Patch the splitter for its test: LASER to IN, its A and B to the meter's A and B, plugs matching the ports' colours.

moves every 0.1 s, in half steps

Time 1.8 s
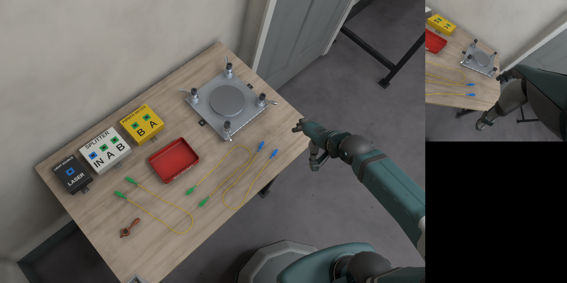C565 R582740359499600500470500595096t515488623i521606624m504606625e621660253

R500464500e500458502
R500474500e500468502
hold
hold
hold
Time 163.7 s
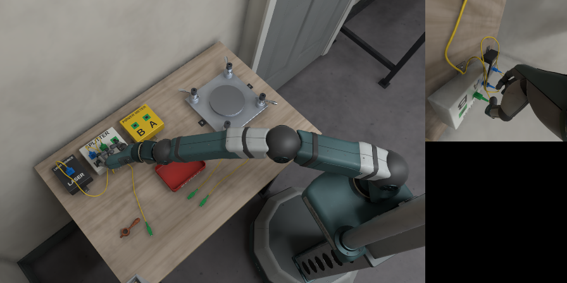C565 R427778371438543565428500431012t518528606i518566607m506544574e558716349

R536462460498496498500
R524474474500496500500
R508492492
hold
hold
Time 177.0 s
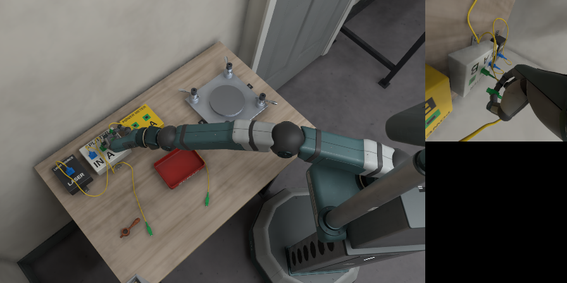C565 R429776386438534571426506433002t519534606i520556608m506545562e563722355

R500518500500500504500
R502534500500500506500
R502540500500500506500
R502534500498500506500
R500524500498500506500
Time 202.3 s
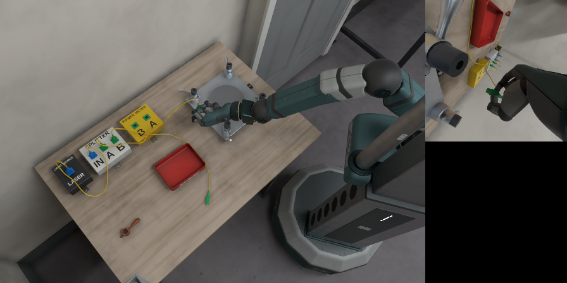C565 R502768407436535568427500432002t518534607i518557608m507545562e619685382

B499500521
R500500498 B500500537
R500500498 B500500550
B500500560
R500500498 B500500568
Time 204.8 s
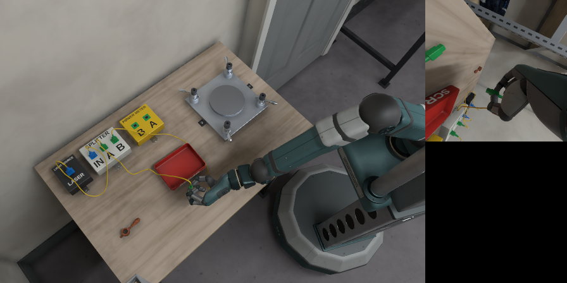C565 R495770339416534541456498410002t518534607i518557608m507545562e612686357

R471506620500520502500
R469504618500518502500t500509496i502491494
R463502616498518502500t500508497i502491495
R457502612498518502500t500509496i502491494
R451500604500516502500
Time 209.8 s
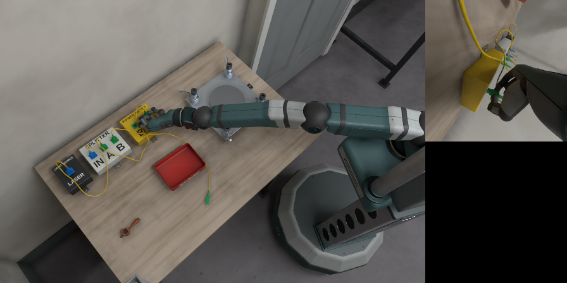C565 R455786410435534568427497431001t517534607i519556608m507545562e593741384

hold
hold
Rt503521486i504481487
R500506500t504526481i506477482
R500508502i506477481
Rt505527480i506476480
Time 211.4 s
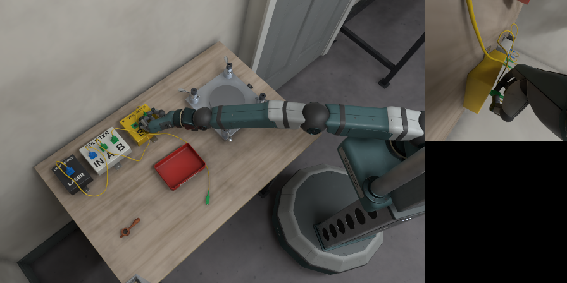C565 R455788409435534568427497431000t514536606i518557609m507545562e593742384

hold
hold
hold
hold
hold
hold
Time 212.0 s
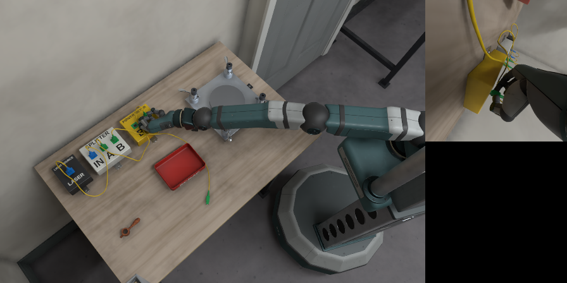C565 R455788409435534568427497431000t513536606i518557609m507545562e593743384

Rt508526481i506474478
Rt508525482i506475479
Rt504513493i502486492
R500504500t499500500i499500500
R502502500t499497500i499502500
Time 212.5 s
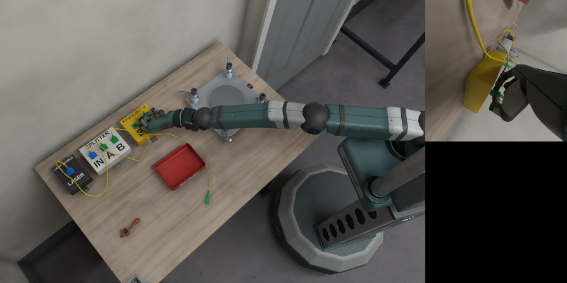C565 R455787409435534568427497431000t514536606i521557609m507545562e593743384

Rt499495500i498505500
R500498502t502492500i499508499m500499503
Rt503495500m500498507
R500490500t504498500i499503499m500498508
R502482500502500498500m500499507
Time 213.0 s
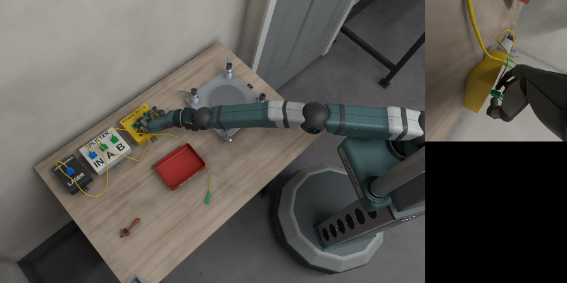C565 R455787410435534568427498431011t516529606i518565608m507543569e593741384

R504476500m500500505
R504476500502500498500t501501500
R502482500502500498500i500499500
Rm500501501
hold
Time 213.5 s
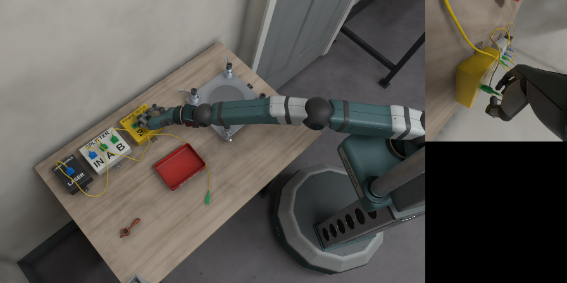C565 R455782410435534568428500431009t517530606i518564608m507543574e593735384

hold
hold
R496500500500500500500
R492500500t500504500i501495500
R494502498
Rt500504500i501495500
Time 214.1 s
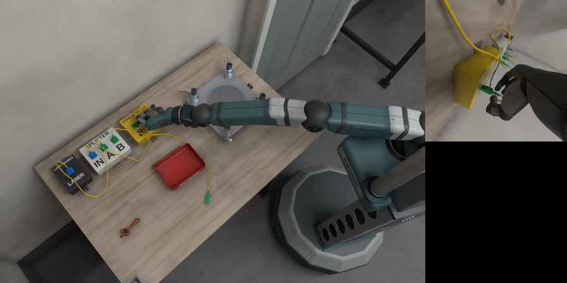C565 R454783410435534568428500431005t518532606i518561608m507544574e593739384

Ri500495500
Rt500502500i500495500
Rt500502500i500495500
Rt500503500i501495499
Rt500503500i501496499
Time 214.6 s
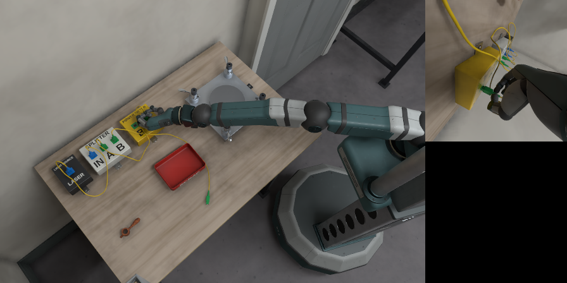C565 R454783409435534568428500431000t518536606i519554608m507544574e593739384

Rt500503500
Rt500500499
Rt500502497i500496497m500500498
Rt501505496i501494496m500500497
Rm500500497
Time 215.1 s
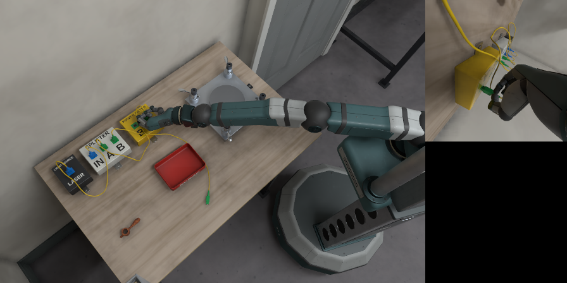C565 R454783409435534568428500431000t517537606i519552607m507544572e593739384

R502502500t501507497i501494497m500500497
Rm500500497
R500504500m500500497
Rm500500497
R502506502m500500497
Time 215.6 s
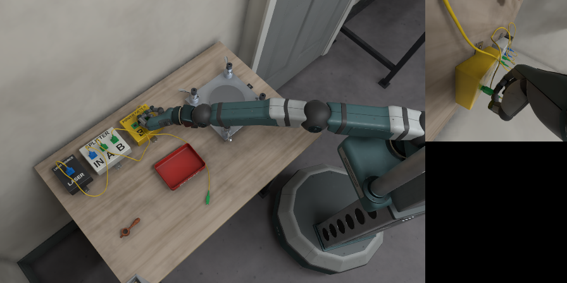C565 R454783409435534568428500431000t517537606i519552608m507544568e593739384

R504506504
R504508504m500500497
R504512502
R502516502
R502518502i502493496m500501498
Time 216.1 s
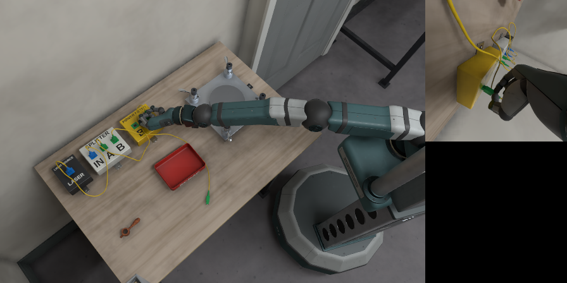C565 R455783410435534568428499431000t517537606i519552608m507544564e593738384

R502522502
R502526500
R504534502
R504530504
hold
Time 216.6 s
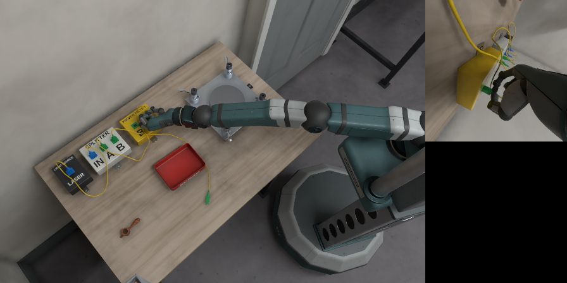C565 R455783410434533568428498431000t519537606i523552608m507545563e593740384

hold
R504522502
R504514502
R504508504
R504502504
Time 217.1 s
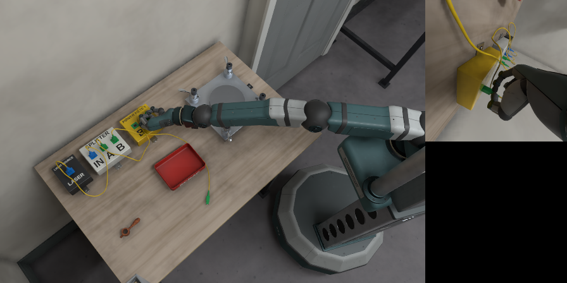C565 R455783410435534568428499431000t519537606i523553609m507545563e593738384

hold
R502502504
hold
hold
hold
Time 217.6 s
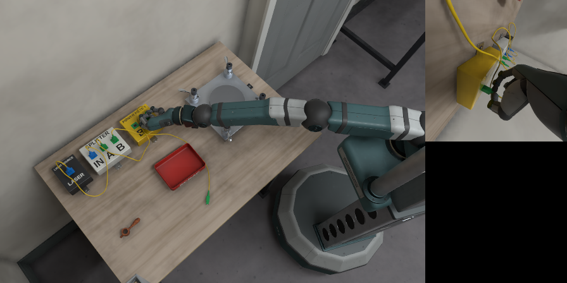C565 R455783410435534568428499431000t519537606i524553609m507545563e593738384

R502504502
R502506502
R502510502
R502514504
R502518504
R502522504
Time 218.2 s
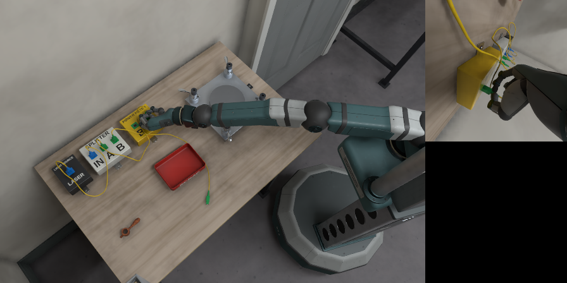C565 R455783410435533568428499431000t519537606i524553609m507545563e593739384

R504526504
R504528504
R504532504
R504534504
hold
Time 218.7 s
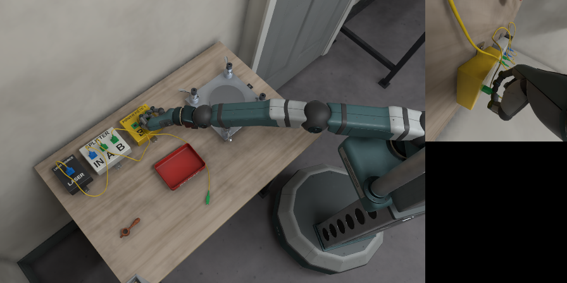C565 R455783410434533568428498431000t519537606i523552608m507545563e593740384

R504532504
R504524504
R504516504
R504508504
R504502504
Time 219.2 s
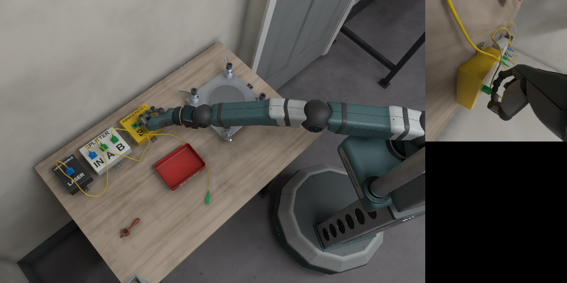C565 R455783410435534568428499431000t519537606i523553609m507545563e593738384

hold
R502502504
hold
hold
hold
R502500502
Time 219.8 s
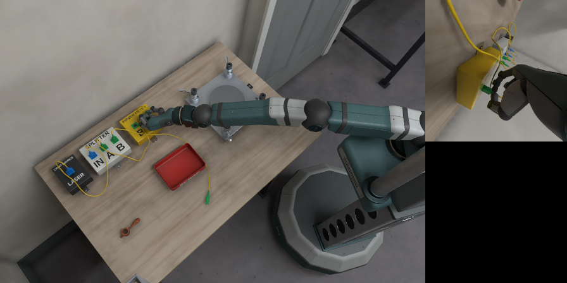C565 R455783410435534568428499431000t519537606i524553609m507545563e593738384

R502496500
R500494500
hold
R502494502
hold
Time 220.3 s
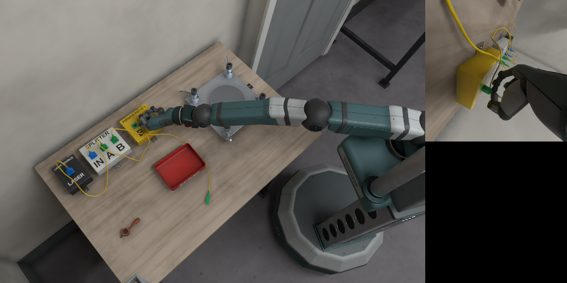C565 R455783410435534568428500431000t519537606i524553609m507545563e593737384

R500494500
hold
R502494500
hold
hold
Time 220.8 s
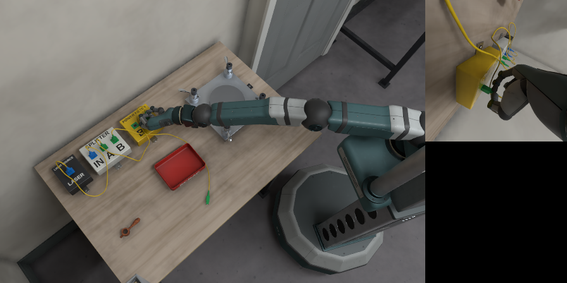C565 R455783410435534568428500431000t519538606i524553609m507545563e593737384

hold
R502498500t499503499i497494496
R502500500t500499500i500501500
Rt500497500i501502500
R502498498t500495501i502505500
R514494486500498500500t500490501i502512499m500499503
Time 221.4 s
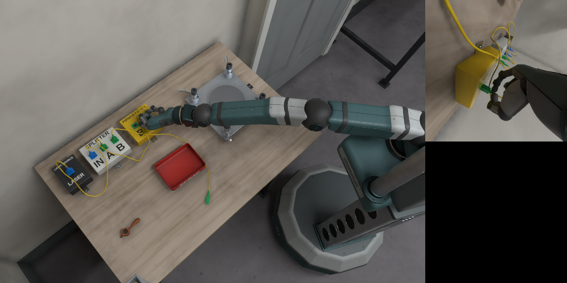C565 R455782410435534568428500431000t519535606i524555609m507545563e593737384

R528488470500496500500t499496500i498506499m500499505
R536480462t499494500i496509499m500500506
R536476462500496498500t499498500i495504500m499500506
R538470462500496498500t499498500m499500506
R538464460500496500500i498501500m500499505
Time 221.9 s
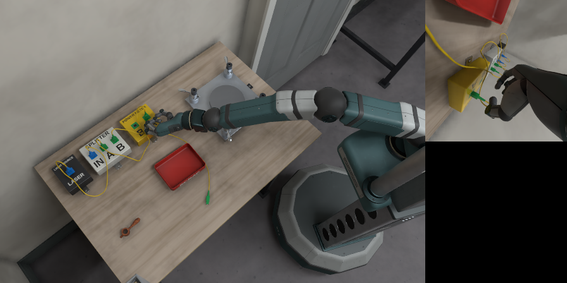C565 R464777400432534565430500428012t518528606i520566608m506544571e596714380

R524474474i498500499
hold
R500502502500500498500m500500501
hold
R504498502496502500500
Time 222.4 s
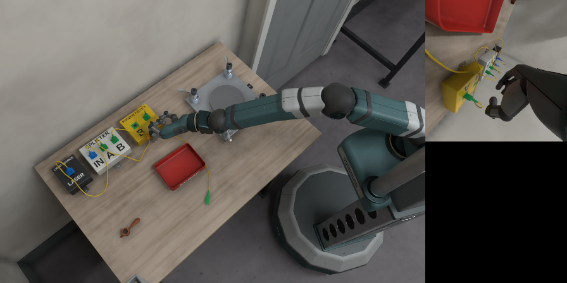C565 R467774397432534565431500427012t517528606i518566607m507543574e598708379

R520494512482508496500
R540488522466514492500
R558482533450522491500
R568480539442530489500
R572480543438534489500
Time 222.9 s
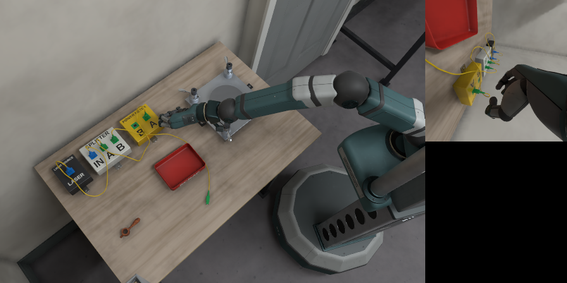C565 R478772403444559558420482442012t517528606i518566607m506543574e604696382

R572480543438536489500
R570482545440538489500
R570484545442540491500
R570484547442542493500
R570484545444544493500
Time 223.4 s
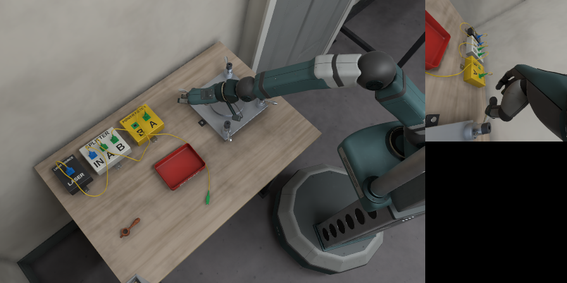C565 R498768413467589532406468489012t517528606i518566607m506543574e615682387

R570484545446546495500
R570486545446548495500
R572488545448550495500
R572488545450550497500
R570488545452552498500
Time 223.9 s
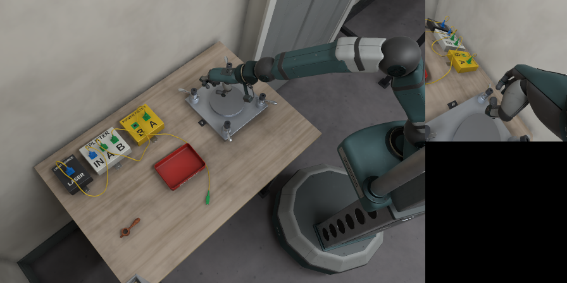C565 R517765423476597498413480544012t517528606i518566607m506543574e626672390

R568488543454552498500
R562490537462546500500
R552492531470538500500
R530496520482522500500
hold
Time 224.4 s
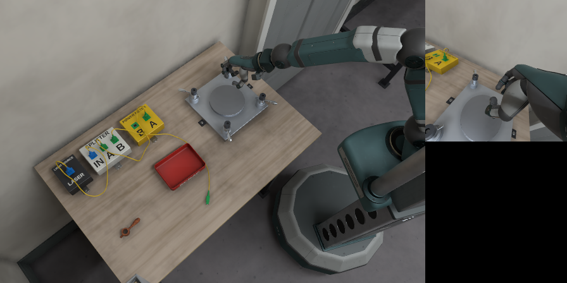C565 R531763430471593477436499577012t517528606i518566607m506543574e634667392

hold
hold
R500500500500500500500 B500500501
R500500500 B500500506
B500500516
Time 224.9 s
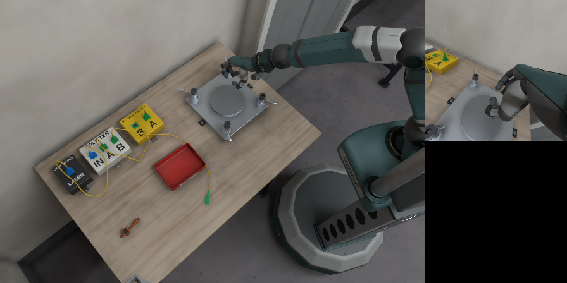C565 R530763429472593476435500576012t517528606i518566607m506543574e634667392

B501500529
R500500498 B501500541
B501500551
R500498498 B501500559
R500498498 B501500566
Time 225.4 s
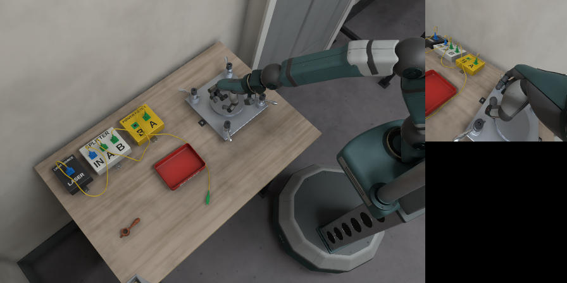C565 R520762401476593472423500564012t517528606i518566607m506543574e629667384

B502500572
R500500498 B502500576
B502500579
B501500579
B501500578
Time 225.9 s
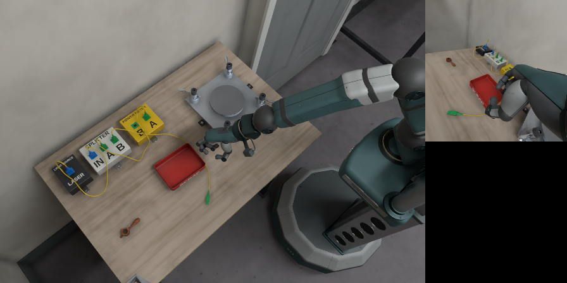C565 R514763354485593466408500539012t517528606i518566607m506543574e624667369

B501500574
B502500569
B502500562
B501500553
R500500502 B500500544
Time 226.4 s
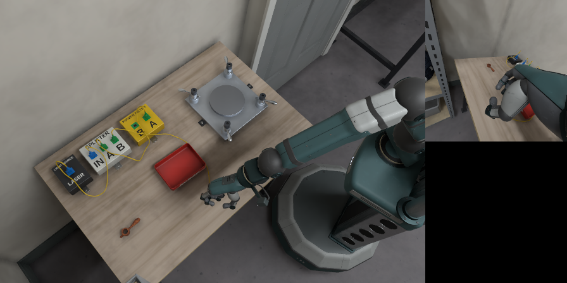C565 R519763316494593464401500516012t517528606i518566607m506543574e622667356

B500500533
B501500522
R500500502 B501500510
hold
R500498502
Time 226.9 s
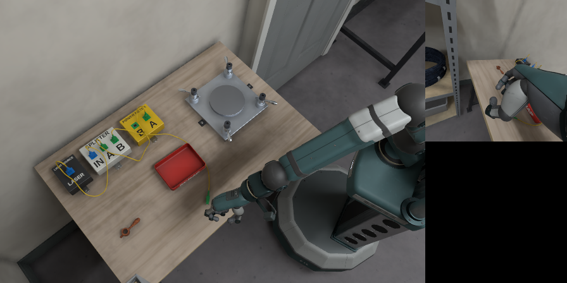C565 R522763307496593463401500511012t517528606i518566607m506543574e623667352

hold
R500500500
hold
hold
R498518530500506500500
R493538564500512500500
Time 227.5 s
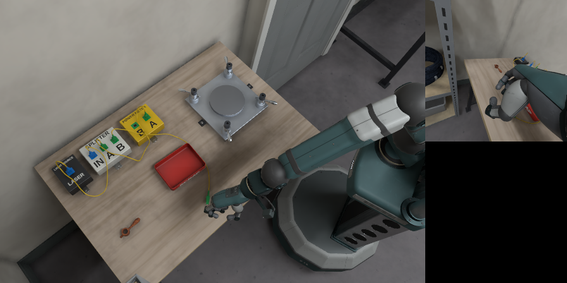C565 R521765312495593464401500514012t517528606i518566607m506543574e622667352

R489554590500516500500
R487562604500518500500
R487566608502520500500
R489566606502518500500
R491562584500514500500
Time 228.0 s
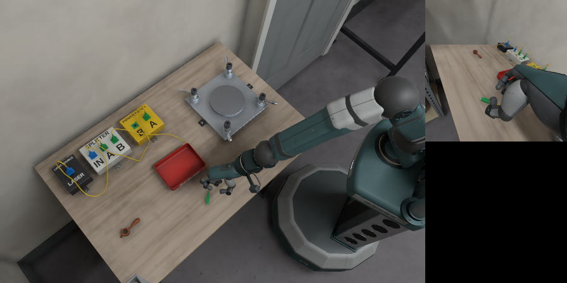C565 R518782338489593465405500530012t517528606i518566607m506543574e615671359

R493562558500510500500
R496560532500506500500
R498554514
R500532504
R502510502
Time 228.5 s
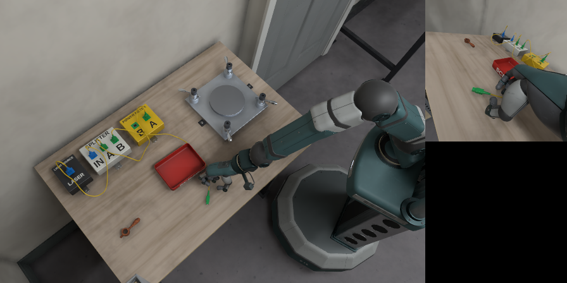C565 R517794343488593466406500533012t517528606i518566607m506543574e607678361

R502500502
hold
hold
R500500500
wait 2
R488508482500498498500
R478514464498496494500
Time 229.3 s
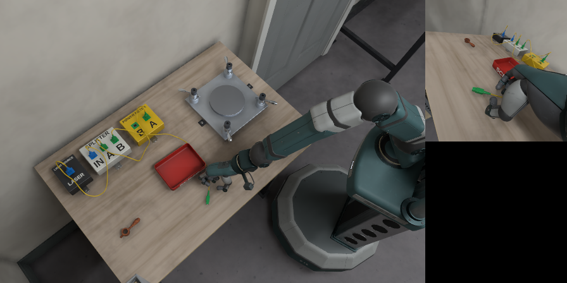C565 R516795342488593465406500533012t517528606i518566607m506543574e606679360

R476520460
R482522470498498496500
R490524482
R496524492
R500516498
